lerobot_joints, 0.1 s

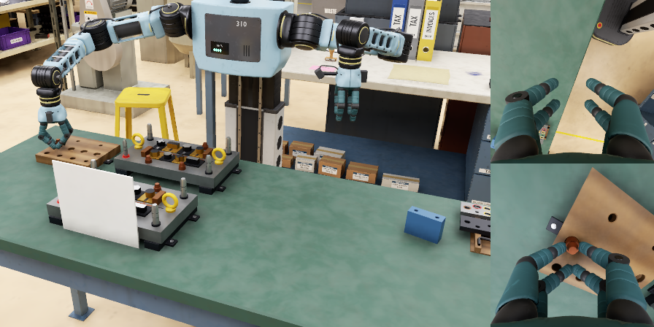R joints 62 69 -74 80 -98 78 71, 483 -455 44, 1 0 -100, -50 87 0, 14, tips 19 -15 130, 19 16 131, -19 6 127, -19 -6 127. L joints 117 107 -101 128 -87 106 -140, 308 422 219, 0 1 -100, -95 -30 0, 38, tips 19 27 131, 19 -27 131, -19 -27 131, -19 28 131. Torso joints 744. Base. Camera 1655 651 717, -84 -33 -44, -37 93 1
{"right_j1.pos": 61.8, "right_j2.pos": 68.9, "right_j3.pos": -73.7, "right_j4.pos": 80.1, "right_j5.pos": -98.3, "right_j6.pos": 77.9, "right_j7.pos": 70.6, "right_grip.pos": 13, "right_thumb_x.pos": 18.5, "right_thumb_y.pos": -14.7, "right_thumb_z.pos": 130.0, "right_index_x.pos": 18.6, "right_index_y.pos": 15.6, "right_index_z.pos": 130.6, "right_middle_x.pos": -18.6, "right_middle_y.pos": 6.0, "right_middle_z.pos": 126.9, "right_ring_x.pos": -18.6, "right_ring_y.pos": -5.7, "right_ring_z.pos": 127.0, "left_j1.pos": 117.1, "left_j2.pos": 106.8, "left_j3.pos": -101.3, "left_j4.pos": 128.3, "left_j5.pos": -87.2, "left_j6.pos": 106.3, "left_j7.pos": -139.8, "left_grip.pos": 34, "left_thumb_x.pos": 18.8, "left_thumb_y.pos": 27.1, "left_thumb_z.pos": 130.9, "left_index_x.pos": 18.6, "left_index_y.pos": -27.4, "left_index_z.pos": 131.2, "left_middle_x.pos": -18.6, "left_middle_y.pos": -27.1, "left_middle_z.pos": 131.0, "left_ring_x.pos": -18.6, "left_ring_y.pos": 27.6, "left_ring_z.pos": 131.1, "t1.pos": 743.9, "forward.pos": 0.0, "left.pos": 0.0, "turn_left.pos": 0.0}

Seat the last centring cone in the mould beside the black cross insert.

{"right_j1.pos": 62.1, "right_j2.pos": 69.1, "right_j3.pos": -73.5, "right_j4.pos": 80.5, "right_j5.pos": -98.2, "right_j6.pos": 78.5, "right_j7.pos": 70.7, "right_grip.pos": 1, "right_thumb_x.pos": 18.5, "right_thumb_y.pos": -3.0, "right_thumb_z.pos": 126.2, "right_index_x.pos": 18.6, "right_index_y.pos": -3.3, "right_index_z.pos": 122.7, "right_middle_x.pos": -18.6, "right_middle_y.pos": -2.9, "right_middle_z.pos": 123.4, "right_ring_x.pos": -18.6, "right_ring_y.pos": 3.3, "right_ring_z.pos": 123.5, "left_j1.pos": 117.1, "left_j2.pos": 106.9, "left_j3.pos": -101.3, "left_j4.pos": 128.3, "left_j5.pos": -87.2, "left_j6.pos": 106.3, "left_j7.pos": -139.8, "left_grip.pos": 35, "left_thumb_x.pos": 18.8, "left_thumb_y.pos": 27.2, "left_thumb_z.pos": 130.9, "left_index_x.pos": 18.6, "left_index_y.pos": -27.6, "left_index_z.pos": 130.6, "left_middle_x.pos": -18.6, "left_middle_y.pos": -26.6, "left_middle_z.pos": 131.2, "left_ring_x.pos": -18.6, "left_ring_y.pos": 27.4, "left_ring_z.pos": 131.2, "t1.pos": 744.0, "forward.pos": 0.1, "left.pos": 0.0, "turn_left.pos": 0.0}
